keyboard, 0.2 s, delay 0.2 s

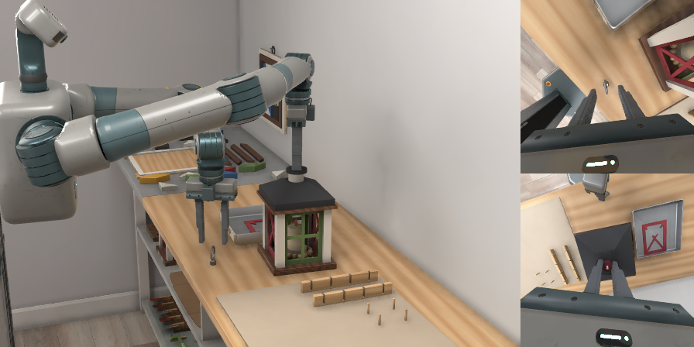R 92 642 2022, 0 100 -1, 8 1 100, 21. L -131 841 1993, 1 100 0, 98 -1 -18, 52. Base. Camera 918, 0 31 95, 100 1 0

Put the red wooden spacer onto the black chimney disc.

R> a1 z18 L> a1 f16 e2
